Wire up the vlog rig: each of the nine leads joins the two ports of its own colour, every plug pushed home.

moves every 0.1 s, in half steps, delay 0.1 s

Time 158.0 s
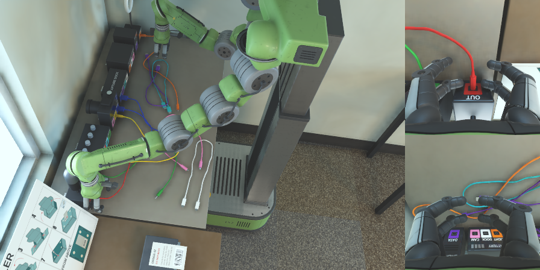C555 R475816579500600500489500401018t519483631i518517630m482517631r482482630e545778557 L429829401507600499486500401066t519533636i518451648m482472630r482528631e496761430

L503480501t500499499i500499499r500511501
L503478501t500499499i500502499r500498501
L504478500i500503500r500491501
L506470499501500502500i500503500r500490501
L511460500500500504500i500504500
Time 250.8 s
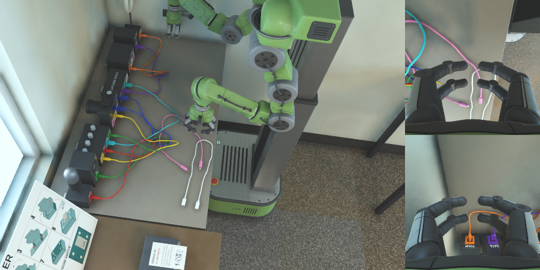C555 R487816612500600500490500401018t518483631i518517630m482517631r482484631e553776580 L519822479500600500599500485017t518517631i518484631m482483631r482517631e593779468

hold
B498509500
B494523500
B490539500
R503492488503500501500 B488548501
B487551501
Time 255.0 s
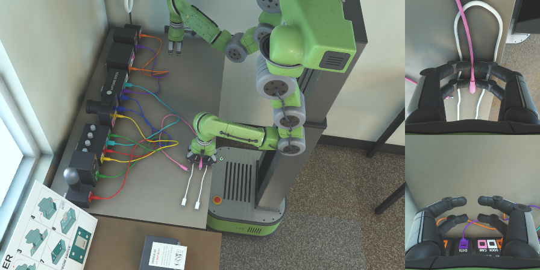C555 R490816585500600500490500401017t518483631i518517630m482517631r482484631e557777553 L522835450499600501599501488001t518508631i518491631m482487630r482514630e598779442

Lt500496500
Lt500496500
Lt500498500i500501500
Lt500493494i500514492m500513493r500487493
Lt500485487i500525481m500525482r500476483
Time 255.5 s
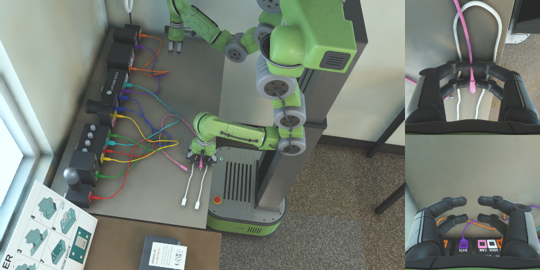C555 R490816585500600500490500401017t518483631i518517630m482517631r482484631e557777553 L522835450499600501599501488000t518505631i518490631m482488630r482512630e599779443

Lt500480481i500532471m500531473r500469474
L504498498t500481483i500531473m500530475r500471476
L504490498t500482485i500529476m500529477r500471478
L502478499
L500470500
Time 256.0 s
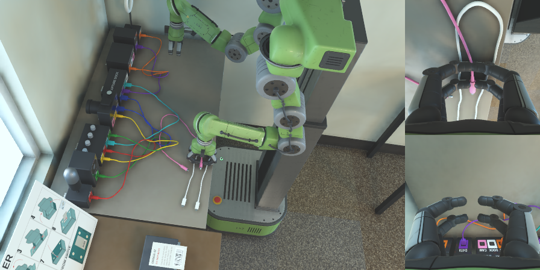C555 R490816585500600500490500401017t518483631i518517630m482517631r482484631e557777553 L522834450500600501599500488000t518503628i518494628m482490628r482511628e599779443

L502472499
L502482499
L502490499
Lt500482485
hold
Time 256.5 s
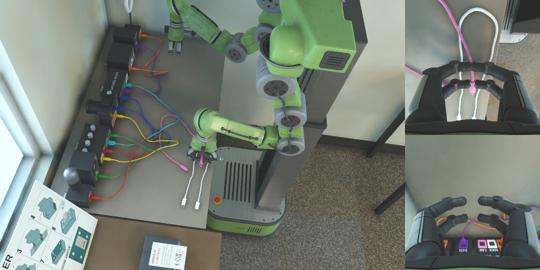C555 R490816585500600500490500401017t518483631i518517630m482517631r482484631e557777553 L522829450500600500599500488000t518503628i518494628m482490628r482511628e598779443

hold
hold
hold
L501500497
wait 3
L482490499
L460476498500502500500
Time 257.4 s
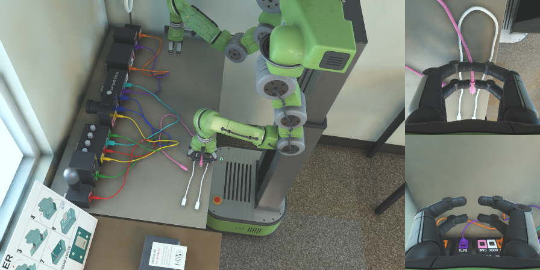C555 R490816585500600500490500401017t518483631i518517630m482517631r482484631e557777553 L521828449500600500599500488000t518503628i518494628m482490628r482511628e596779443

L423456499500504500500
L395440501499506498500
L382434505500510500500
L383438508500516500500
L417434515499528503500
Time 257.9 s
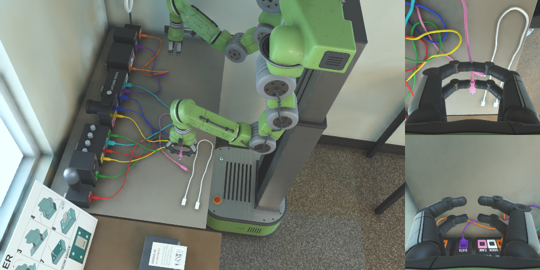C555 R490816585500600500490500401017t518483631i518517630m482517631r482484631e557777553 L495815450501600500598499480000t518503628i518494628m482490628r482511628e567780445

L468420527500546504500
L525414532499562512500
L567410532500572520500
L553410535499576527500
L495408544497580532500
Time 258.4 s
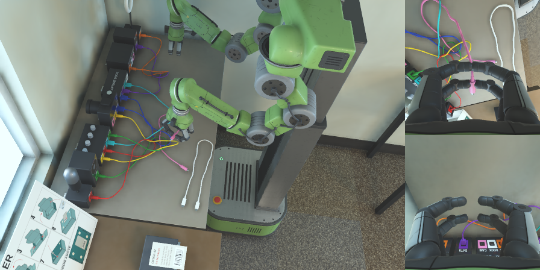C555 R491816585500600500490500401017t518483631i518517630m482517631r482484631e557777553 L499794458489599501574509433000t518503628i518494628m482490628r482511628e573767444

L442408552493582534500
L418408561491582535500
L424406569492578536500
L442400576492574541500
L466392581495566544500
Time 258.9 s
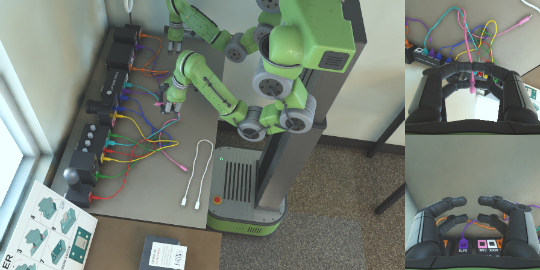C555 R490816585500600500490500401017t518483631i518517630m482517631r482484631e557777553 L483773472465593510515516403000t518503628i518494628m482490628r482511628e563764446

L489386584499558547500
L503384586503552545500
L511386587504548544500
L515386587507546545500
L519388588507546545500
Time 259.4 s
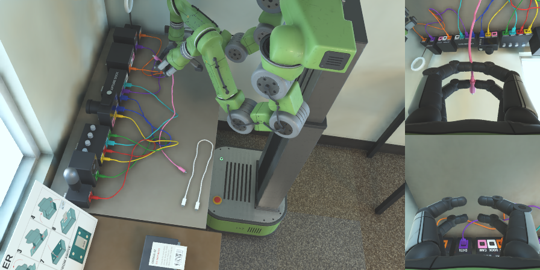C555 R490816585500600500490500401017t518483631i518517630m482517631r482484631e557777553 L481741498440572535458509410000t518503628i518494628m482490628r482511628e553761454

L522388589507544545500
L525388590509542544500
L529388590511540543500
L536388589511538543500
L545384581513534538500
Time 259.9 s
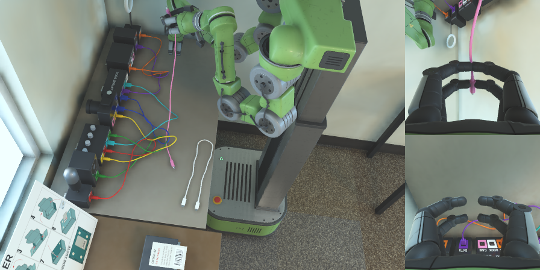C555 R490816585500600500490500401017t518483631i518517630m482517631r482484631e557777553 L487711522435543562428492431000t518503628i518494628m482490628r482511628e545757466

L553378569511528526500
L558372555512522512500
L561368547511518500500
L560370541511516491500
L558376536510514489500
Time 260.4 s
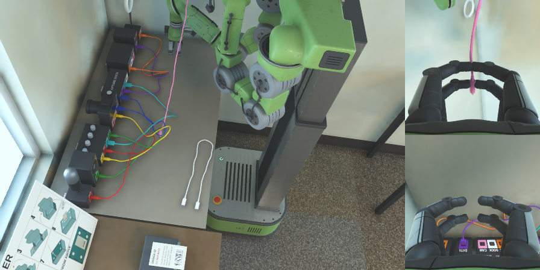C555 R490816585500600500490500401017t518483631i518517630m482517631r482484631e557777553 L501679538445532577417491445000t518503628i518494628m482490628r482511628e541735482

L550410528510510489500
L541456519507508492500
L529516511506506495500
L517570503
L506594499502502499500
